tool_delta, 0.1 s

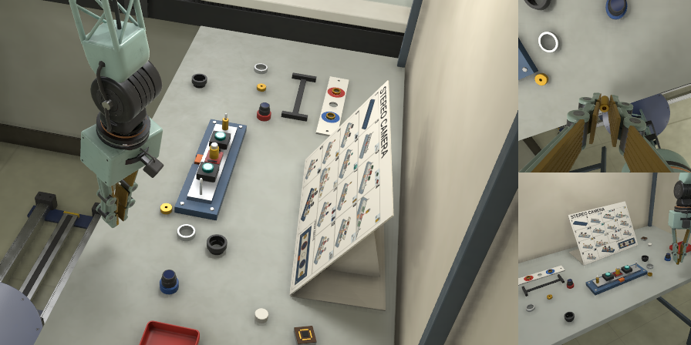R -214 944 905, -14 98 13, -65 0 -76, 15. Base. Camera 1851, 5 67 74, 100 -8 0

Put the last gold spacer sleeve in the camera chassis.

R500462467500498500485 B500500500
